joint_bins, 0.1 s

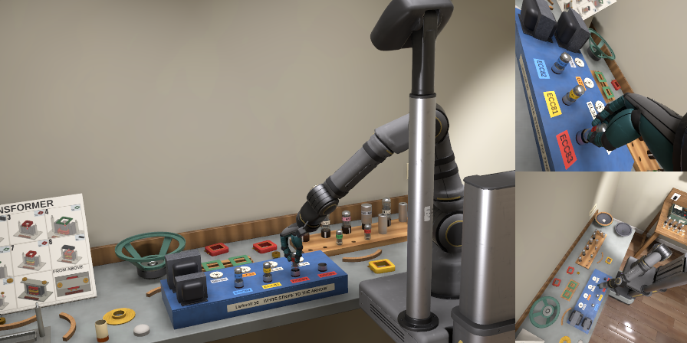R joints -80 5 -19 129 -56 26 82, 300 317 110, 3 -4 -100, 90 43 1, 12, tips 12 25 105, 18 46 105, 3 53 105. Torso joints 530. Base. Camera -1118 843 793, 92 -29 -28, -31 -95 -5

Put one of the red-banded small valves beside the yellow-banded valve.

128 129 128 128 126 127 131 0 128 128 128 128 128 128 128 128 128 128 128 128 128
